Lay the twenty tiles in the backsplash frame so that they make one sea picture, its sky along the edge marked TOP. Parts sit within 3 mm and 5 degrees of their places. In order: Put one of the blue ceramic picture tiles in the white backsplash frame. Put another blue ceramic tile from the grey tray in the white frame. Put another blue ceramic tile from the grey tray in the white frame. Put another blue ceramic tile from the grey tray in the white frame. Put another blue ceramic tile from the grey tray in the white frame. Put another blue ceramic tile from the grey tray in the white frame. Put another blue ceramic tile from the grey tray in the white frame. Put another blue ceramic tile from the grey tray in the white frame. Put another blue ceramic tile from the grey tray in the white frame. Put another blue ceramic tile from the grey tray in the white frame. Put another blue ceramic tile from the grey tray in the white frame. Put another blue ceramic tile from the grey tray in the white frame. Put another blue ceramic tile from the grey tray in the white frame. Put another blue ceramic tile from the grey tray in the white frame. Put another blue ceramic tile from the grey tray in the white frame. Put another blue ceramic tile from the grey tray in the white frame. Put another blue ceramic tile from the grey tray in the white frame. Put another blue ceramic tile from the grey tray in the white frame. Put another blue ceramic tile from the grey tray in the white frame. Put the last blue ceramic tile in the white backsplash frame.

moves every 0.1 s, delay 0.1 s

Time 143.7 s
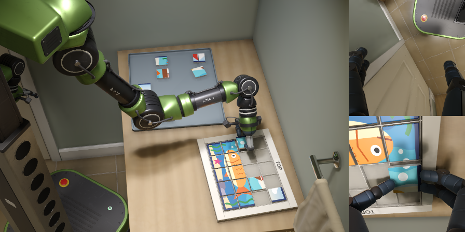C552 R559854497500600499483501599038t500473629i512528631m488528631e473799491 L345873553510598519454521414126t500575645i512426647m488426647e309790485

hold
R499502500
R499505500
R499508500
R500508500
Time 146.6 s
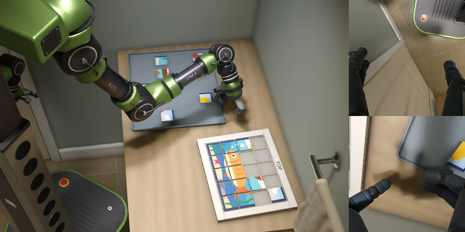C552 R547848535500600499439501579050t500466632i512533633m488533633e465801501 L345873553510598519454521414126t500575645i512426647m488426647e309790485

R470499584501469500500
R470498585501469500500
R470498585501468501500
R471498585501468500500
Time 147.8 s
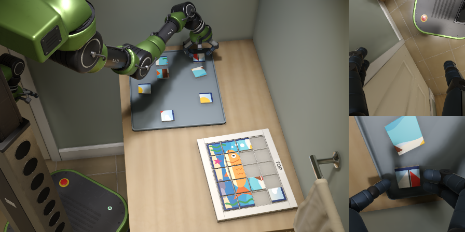C552 R524853607500600499400500499050t500466632i512533633m488533633e462786533 L345873553510598518454521414126t500575645i512426647m488426647e309790485

R498504505
hold
hold
hold
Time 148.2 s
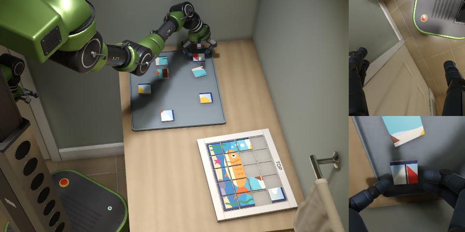C552 R523854610500600500400500496050t500466632i512533633m488533633e463784535 L345873553510598518454521414126t500575645i512426647m488426647e309790485

hold
hold
hold
R500499498
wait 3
R500507499
R501513499
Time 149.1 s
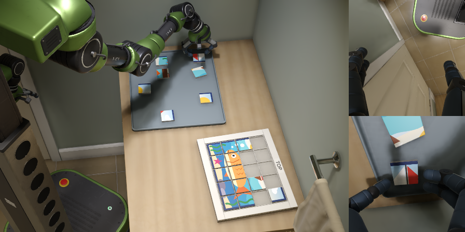C552 R523854610500600500400500496050t500466632i512533633m488533633e463784535 L345873553510598518454521414126t500575645i512426647m488426647e309790485

R501516499
R501515499
R500511499
R500507499
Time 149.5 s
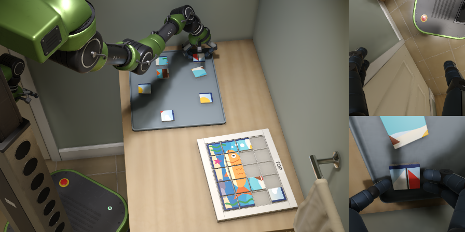C552 R523859610500600500400500496050t500466632i512533633m488533633e463783536 L345873553510598518454521414126t500575645i512426647m488426647e309790485

hold
R500501500
hold
Rt500504498i500496498m500496498
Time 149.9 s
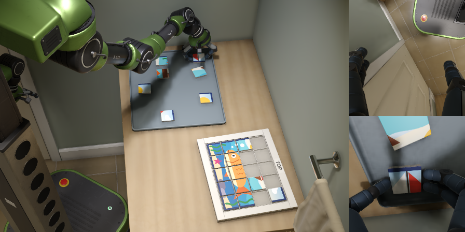C552 R523861610500600500400500496050t500466632i512533633m488533633e464783536 L345873553510598518454521414126t500575645i512426647m488426647e309790485

Rt500511498i500488498m500488498
Rt500511498
Rt500498500i500502500m500502500
Rt500497500i500503500m500503500
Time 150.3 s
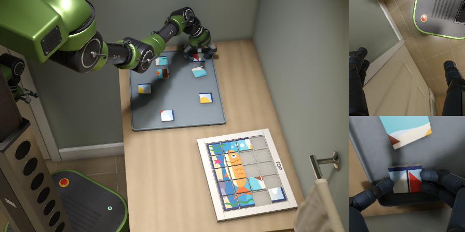C552 R523860610500600500400500496037t500473630i512527632m488527632e464782537 L345873553510598518454521414126t500575645i512426647m488426647e309790485

Rt500499499i500502499m500502499
Rt500507498i500493498m500493498
Rt500508498
Rt500506499
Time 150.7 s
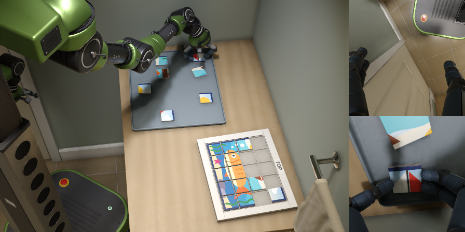C552 R523861610500600500400500496040t500472629i512529631m488529631e464782537 L345873553510598518454521414126t500575645i512426647m488426647e309790485

hold
Rt500505498
Rt500506498
hold
R499500498
R499496498500501500500
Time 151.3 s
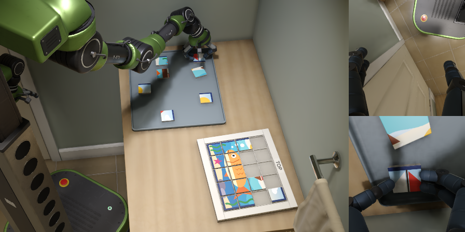C552 R523860610500600500400500496037t500473629i512527631m488527631e464782537 L345873553510598518454521414126t500575645i512426647m488426647e309790485

R500490496501502498500
R503482490502509496500
R507475481503518494500
R513473464505533492500
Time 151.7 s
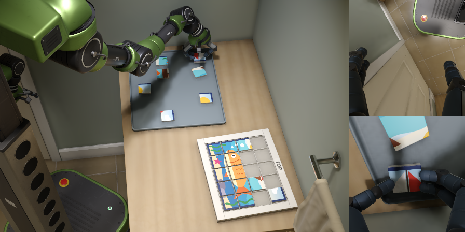C552 R524857608502600501400502501037t500472629i512527631m488527631e463784535 L345873553510598518454521414126t500575645i512426647m488426647e309790485

R519473449507548490500
R524478435510560489500
R528484428514568488500
R530491424518571488500t500507497i500494498m500494498
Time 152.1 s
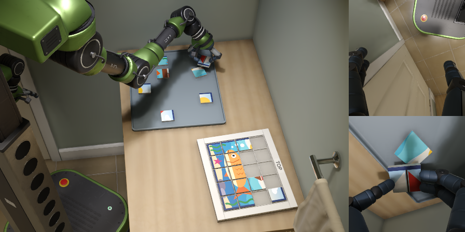C552 R529851596512599505409509541037t500472629i512527631m488527631e460791527 L345873553510598518454521414126t500575645i512426647m488426647e309790485

R530496422521572488500
R531499421524572489500
R531500420527571490500
R531500421531570492500
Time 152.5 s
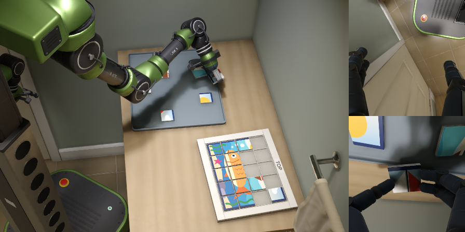C552 R540849570533594511473498596037t500472629i512527631m488527631e461797517 L345873553510598518454521414126t500575645i512426647m488426647e309790485

R530500421533569493500
R530499421535567496500
R530499421536566499500
R530499422537565502500
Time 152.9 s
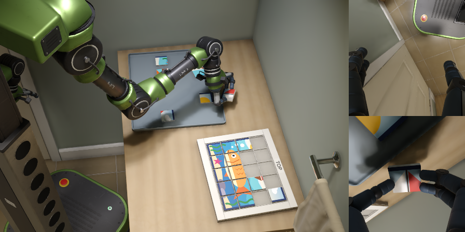C552 R548849549547587513534468588037t500472629i512527631m488527631e461801504 L345873553510598518454521414126t500575645i512426647m488426647e309790485

R530499422537565506500
R530499422536565510500
R529499422535565514500
R529498422532565518500
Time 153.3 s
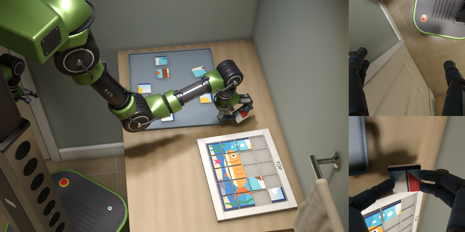C552 R559849522552584512582447519037t500472629i512527631m488527631e463803492 L345873553510598518454521414126t500575645i512426647m488426647e309790485

R529498423529566522500
R530498423526567525500
R529500423522567527500
R528503425517566527500
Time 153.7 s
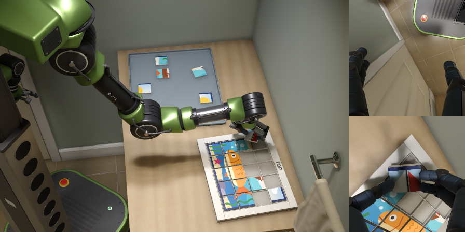C552 R569849498538592506578472445037t500472629i512527631m488527631e473800482 L345873553510598519454521414126t500575645i512426647m488426647e309790485

R526507429512562527500
R520510442506552525500
R515512456502539522500
R508510474499524516500
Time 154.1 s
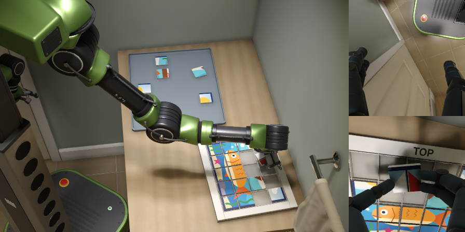C552 R576852476513599502532498405037t500472629i512527631m488527631e488790472 L345873553510598519454521414126t500575645i512426647m488426647e309790485

R504507486498513511500
hold
R500500498499502503500
hold
